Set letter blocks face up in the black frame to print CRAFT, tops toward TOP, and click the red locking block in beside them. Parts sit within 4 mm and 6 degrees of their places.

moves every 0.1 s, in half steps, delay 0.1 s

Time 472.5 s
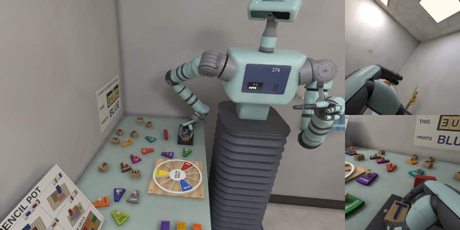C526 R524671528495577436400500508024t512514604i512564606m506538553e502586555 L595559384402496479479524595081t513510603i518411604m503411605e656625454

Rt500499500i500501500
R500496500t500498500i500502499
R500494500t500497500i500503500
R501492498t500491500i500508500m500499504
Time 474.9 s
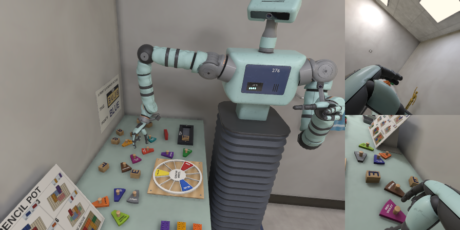C526 R456659485518596478423500436038t513505604i513574606m506536562e470545509 L594559383402496479479524595081t513510603i518411604m503411605e656625454

R414496443510470511500
R414498443510470511500
R414500443510472513500
R417502446509474515500
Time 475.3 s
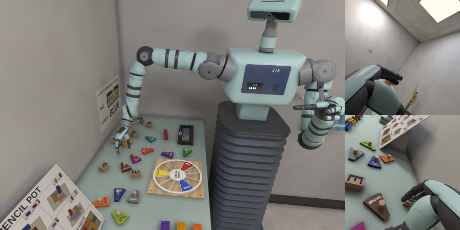C526 R436659472515598490440501420038t513505604i513574606m506536562e469551507 L594559383402496479479524595081t513510603i518411604m503411605e656625454

R425504452507476514500
R441504461506480511500
R455504469505484509500
R474502480502490505500
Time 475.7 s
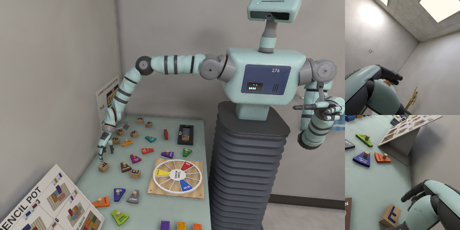C526 R419661462506600498455501410038t513505604i513574606m506536562e469562501 L594559383402496479479524595081t513510603i518411604m503411605e656625454

R489500491501494503500
R497498497
hold
hold
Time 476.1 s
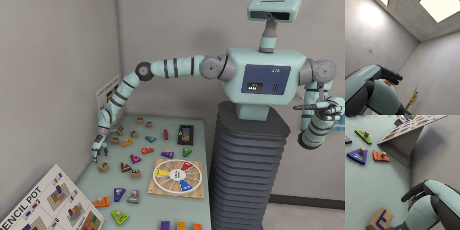C526 R417662460505600498458501409038t513505604i513574606m506536562e469564499 L594559383402496479479524595081t513510603i518411604m503411605e656625454

hold
hold
R503496503
R504494506
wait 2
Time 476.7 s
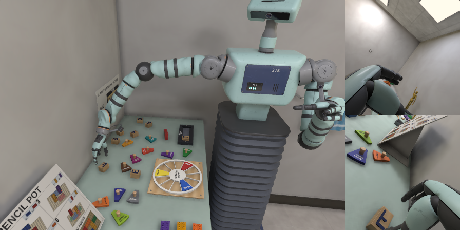C526 R417661461505600498458501409038t513505604i513574606m506536562e469564500 L594559383402496479479524595081t513510603i518411604m503411605e656625454

hold
R504502502
R505510502
R507520503
